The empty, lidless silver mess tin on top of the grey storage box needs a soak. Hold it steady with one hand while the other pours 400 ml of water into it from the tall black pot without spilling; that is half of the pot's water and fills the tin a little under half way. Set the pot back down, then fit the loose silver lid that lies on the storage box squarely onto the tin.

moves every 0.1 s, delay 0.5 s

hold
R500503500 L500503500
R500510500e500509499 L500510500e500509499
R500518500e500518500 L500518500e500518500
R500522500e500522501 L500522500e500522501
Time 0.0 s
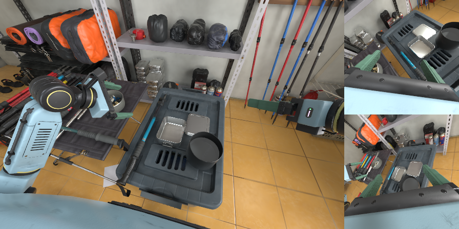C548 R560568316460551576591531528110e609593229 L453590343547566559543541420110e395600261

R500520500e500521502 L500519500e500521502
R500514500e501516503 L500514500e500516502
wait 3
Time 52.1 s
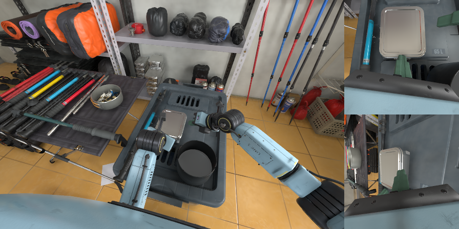C548 R518632349447569549581558505000e586594259 L489637334515579560588516456000e460613233

L500498501
L500496499
L500494497
L499494496
hold
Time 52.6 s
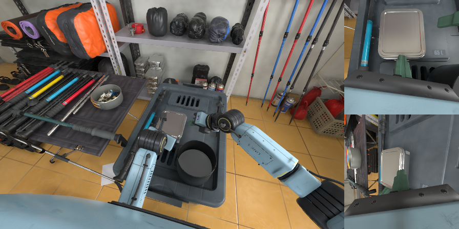C548 R518632349447569549581558505000e586594259 L490638336516579560588516456000e458614235

hold
hold
R503497499 L499494499
R506492497499500500540 L497487499500500500540
R511484495499500500540 L493477498500500500540e501500504
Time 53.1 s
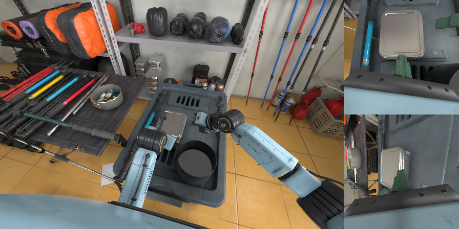C548 R518632349447569549581558505000e586594259 L490636335516579560588516456000e458613234

R514477494500500500540 L488469498500499500540e500500508
R518472492500500500540 L481465500500500500540e499501513
R519469491500500500540 L474465504500500500540e497501518
R520468491500500500539 L469466506500500500539e495501524
R520469491 L467466507e494501528
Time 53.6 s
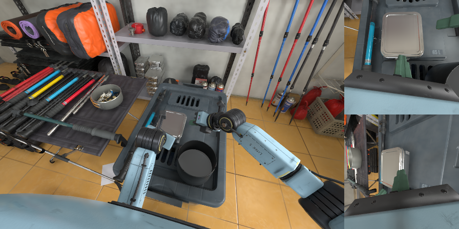C548 R520630348447570549581558504005e589593258 L489632334516579560588516456005e459613235

R519472492 L470469507e494500529
R517474493 L472472507e494498529
R512481494 L480480505e496498522
R507489496 L488488503e498498514
R503495499 L494494501e499499507
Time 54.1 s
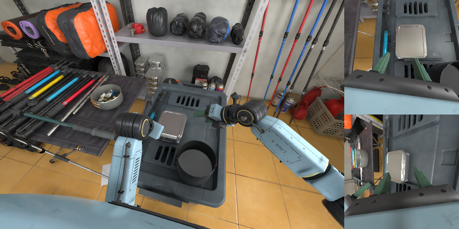C548 R530614344448569549581558504077e600588255 L476614335516579560588516456077e457614245

Le499500503
hold
R500500500
hold
hold
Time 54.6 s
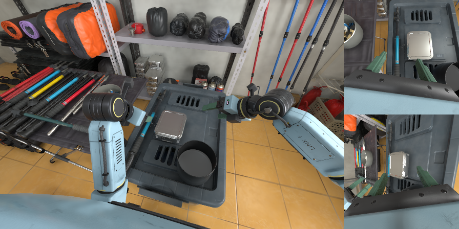C548 R536604341448569549581558504080e605584254 L465602338516579560588516456080e455613254

hold
hold
hold
hold
hold
